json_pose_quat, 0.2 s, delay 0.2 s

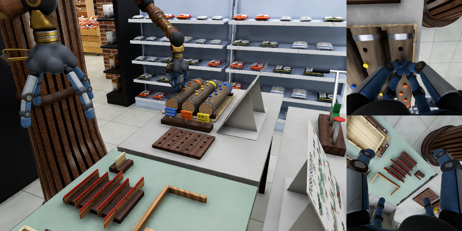R 473 -423 339, 0 0 -100, 0 100 0, 195, tips 0 -110 179, 109 0 179, 0 109 179, -109 0 179. L 393 428 121, 0 0 -100, -68 -73 0, 2, tips 0 10 181, 10 -1 181, 0 -11 180, -10 -1 181. Base. Camera 1100 -882 621, -45 79 -41, 87 48 -2
{"right": {"position": [0.473, -0.423, 0.339], "rotation": [0.001, 0.000, -1.000, 0.000], "gripper": 0.195, "thumb": [0.000, -0.110, 0.179], "index": [0.109, 0.000, 0.179], "middle": [0.000, 0.109, 0.179], "ring": [-0.109, 0.000, 0.179]}, "left": {"position": [0.393, 0.428, 0.121], "rotation": [0.001, 0.930, -0.368, 0.001], "gripper": 0.002, "thumb": [0.000, 0.010, 0.181], "index": [0.010, -0.001, 0.181], "middle": [0.000, -0.011, 0.180], "ring": [-0.010, -0.001, 0.181]}, "base": [0.000, 0.000, 0.000]}

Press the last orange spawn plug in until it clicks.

{"right": {"position": [0.474, -0.421, 0.339]}, "left": {"position": [0.394, 0.429, 0.138], "gripper": 0.011, "thumb": [0.000, 0.019, 0.178], "index": [0.018, 0.000, 0.179], "middle": [0.000, -0.018, 0.178], "ring": [-0.019, 0.000, 0.179]}}
